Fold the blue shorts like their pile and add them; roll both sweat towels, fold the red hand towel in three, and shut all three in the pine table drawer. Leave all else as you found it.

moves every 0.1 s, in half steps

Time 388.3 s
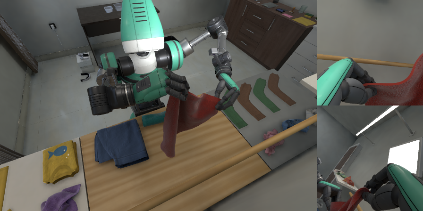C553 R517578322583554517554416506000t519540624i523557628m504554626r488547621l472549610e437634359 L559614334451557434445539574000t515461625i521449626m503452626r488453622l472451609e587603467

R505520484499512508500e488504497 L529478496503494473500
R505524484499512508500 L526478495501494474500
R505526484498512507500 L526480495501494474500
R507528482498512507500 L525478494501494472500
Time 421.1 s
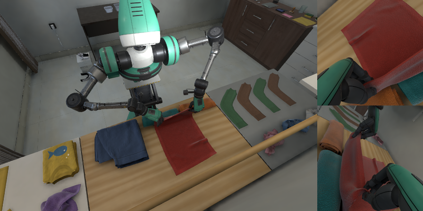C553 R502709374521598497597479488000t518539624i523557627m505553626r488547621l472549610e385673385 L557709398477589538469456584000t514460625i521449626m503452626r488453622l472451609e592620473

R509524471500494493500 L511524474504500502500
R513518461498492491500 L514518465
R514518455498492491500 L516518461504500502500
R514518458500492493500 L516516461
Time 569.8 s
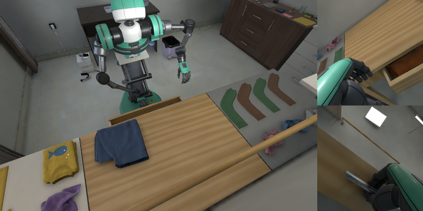C553 R479758434537542417517409462000t514543622i521549622m505549621r488547620l473553608e391708475 L549709473495599490460507591056t515489624i521418626m504418625r488418622l472415609e570655581

Rr500500501 B504500500
Rr500499500 B504500500
Rr500499500
Rr500502500
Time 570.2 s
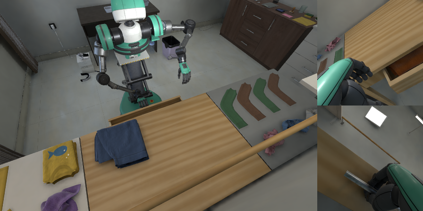C553 R480758433537542417517409462000t514543622i521549622m505549621r488547620l473553608e392708474 L550709472495599490460507591056t515489624i521418626m504418625r488418622l472415609e570655580

hold
Rr500501500
Rr500498499
Rr500498499
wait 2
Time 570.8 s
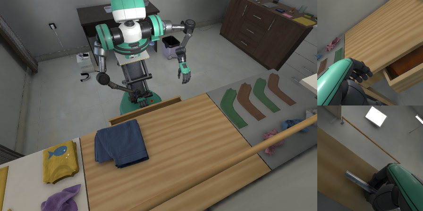C553 R480758433537542417517409462000t514543622i521549622m505549621r488547620l473553608e392708474 L550709472495599490460507591056t515489624i521418626m504418625r488418622l472415609e570655580

R502500499500500500500
R504500495
R508498487
R510496483i499488495m500497499
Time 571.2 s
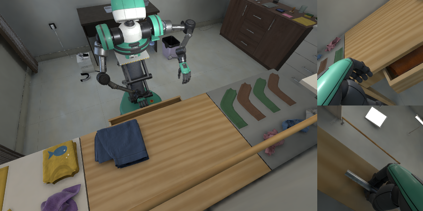C553 R480758433537541417517409462000t513545621i521550623m505550622r488547620l473553608e392708474 L550709472495599490460507591056t515489624i521418626m504418625r488418622l472415609e570655580

R511496477
R502500499
R500498500m500497499
Rt505526486
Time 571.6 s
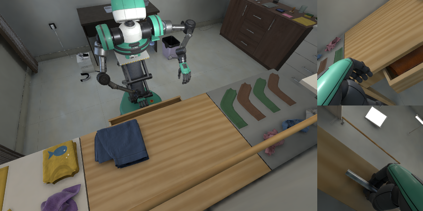C553 R480759433537542417517409462000t514546621i522550623m504551623r488547620l473553608e392708475 L550710472495599491459506591056t515489624i521418626m504418625r488418622l472415609e570655580

hold
hold
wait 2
R504494495
R506494491
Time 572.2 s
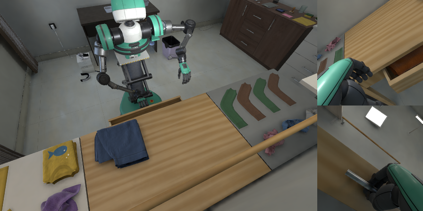C553 R480758433537542417517409462000t514546621i522550623m504551623r488547620l473553608e392708475 L550709472495599490460507591056t515489624i521418626m504418625r488418622l472415609e570655580

R507496485499500498500
R507496482
R509496478
R511498474498502501500
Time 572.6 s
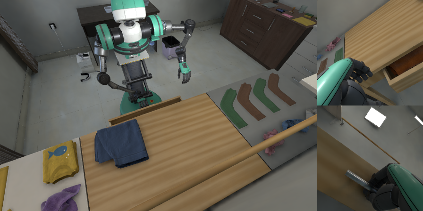C553 R480758432538541417516409463000t513546621i522548623m504550622r488547620l473553608e392708475 L550709472495599490460507591056t515489624i521418626m504418625r488418622l472415609e570655580

R511498472
R513498473499500498500t506526486
R511498474499500498500
R511498474
